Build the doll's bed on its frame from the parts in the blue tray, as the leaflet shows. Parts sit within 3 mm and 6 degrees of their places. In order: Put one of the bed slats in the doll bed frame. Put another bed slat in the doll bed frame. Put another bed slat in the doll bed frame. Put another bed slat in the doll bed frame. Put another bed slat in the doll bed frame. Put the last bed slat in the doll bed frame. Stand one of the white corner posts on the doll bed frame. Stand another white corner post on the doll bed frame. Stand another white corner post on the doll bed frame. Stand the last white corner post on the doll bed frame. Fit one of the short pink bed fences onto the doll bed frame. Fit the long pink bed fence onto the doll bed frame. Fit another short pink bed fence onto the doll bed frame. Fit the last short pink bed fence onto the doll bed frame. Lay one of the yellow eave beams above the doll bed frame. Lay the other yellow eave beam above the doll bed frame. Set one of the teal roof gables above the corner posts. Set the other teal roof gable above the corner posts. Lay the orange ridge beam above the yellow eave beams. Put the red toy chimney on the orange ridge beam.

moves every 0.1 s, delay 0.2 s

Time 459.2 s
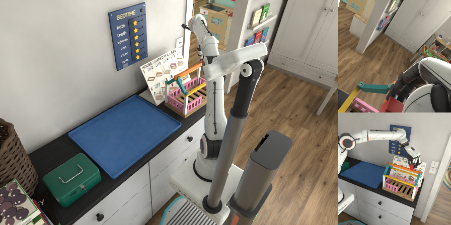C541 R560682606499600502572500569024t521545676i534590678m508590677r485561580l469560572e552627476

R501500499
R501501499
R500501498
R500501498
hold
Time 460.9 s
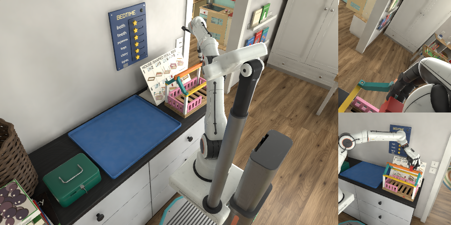C541 R561685606499600502572500569024t521545676i534590678m509590677r485561580l469560572e552626475

R500501498
R500502499
R500502499
R500501498
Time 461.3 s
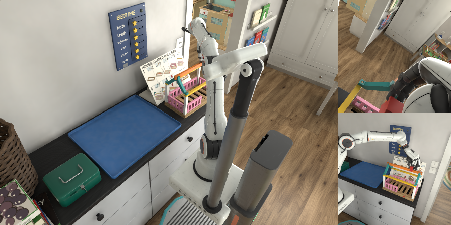C541 R561686606499600502572500569024t521545676i534590678m509590677r485561580l469560572e552626475

R500500498
hold
hold
hold
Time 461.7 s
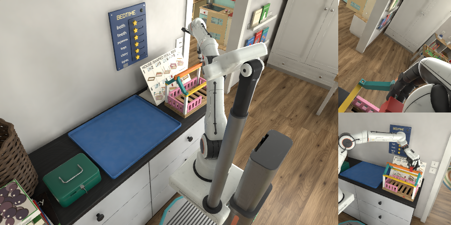C541 R561687606499600502572500569024t521545676i534590678m509590677r485561580l469560572e552626475

Rt502515496i499492498m500493497
Rt499500500i500499500m500499500
Rt500499500i500501500m500501500
Rt500499500i500502500m500501500
Rt500499500i500502500m500502500
Rt500498500i500503500m500503500
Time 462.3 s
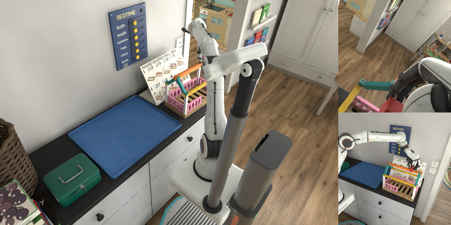C541 R561687606499600502572500569028t521542677i534591678m509592678r485561580l469560572e552626475

Rt500492500i500506500m500507500r500497504l501498504
Rm500505500r501495505l500498504
Rr500498508l501497508
Rt501499500r500499505l500499505
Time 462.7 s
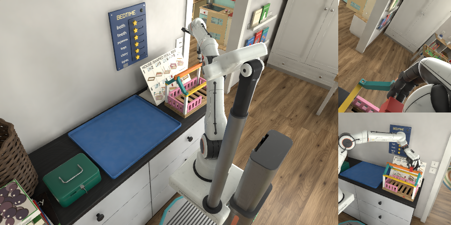C541 R561687606499600502572500569038t521537677i534596678m509597678r486559582l469558574e552626475

Rr500499504l501500504
Rr500500503l501500502
Rr500500503l501500502
Rr500500503l500500502
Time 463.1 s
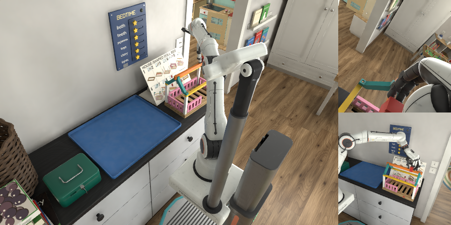C541 R561687606499600502572500569043t521535677i534598678m509598678r486556589l469557581e552626475

Rr500500503l500500502
Rr500501502
Rl501499501
R500493498l501499501
R501482498
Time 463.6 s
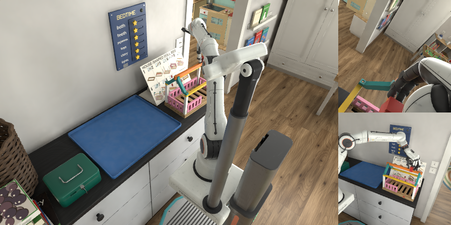C541 R561687606499600502572500569042t521535677i534598678m509598678r486557593l469556584e552626475

R507472493
R517468484499500500500
R528471473
R536480466
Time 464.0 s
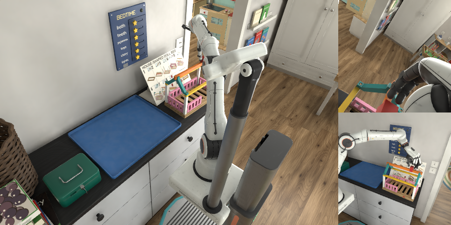C541 R562681605499600502572500569042t522535677i534598678m509598678r486557594l470555585e552626475

R541487461t500494500i500505500m500505500
R540489461t500489500i500511500m500511500
R536491465t500485500i500515500m500515500
R529493471t500484500i500516500m500516500
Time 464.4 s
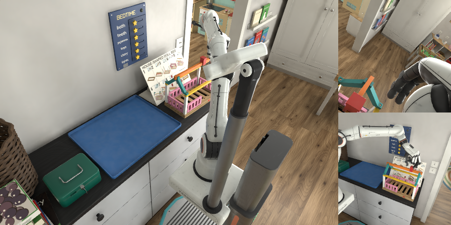C541 R576672592498600501572500569045t522533677i534599678m509600678r486557594l470555585e556620462

R522494478
R515495484
R509497490500500499500
hold
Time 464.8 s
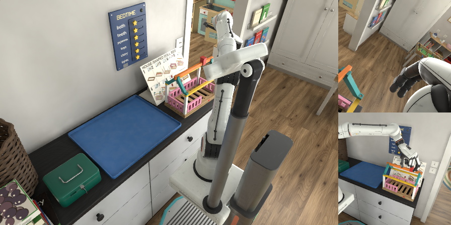C541 R590669579498600502572500569083t521515677i534618678m509619678r486557594l470555585e559616450

hold
hold
hold
R500499499
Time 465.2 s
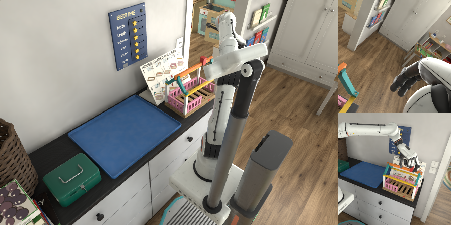C541 R592668577498600502572500569085t521513677i534620678m509620678r486557594l470555585e559616447

hold
hold
hold
hold
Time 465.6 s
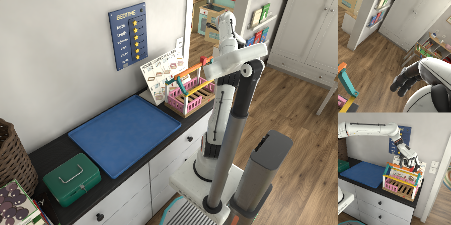C541 R592668577499600502572500569085t521513677i534620678m509620678r486557594l470555585e559616448

hold
hold
hold
hold
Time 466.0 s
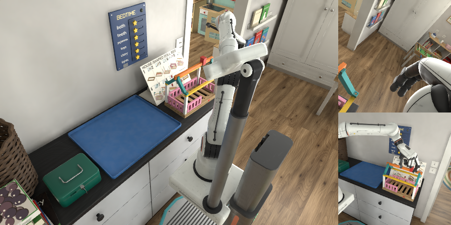C541 R592668577499600502572500569085t521513677i534620678m509620678r486557594l470555585e559616448

done
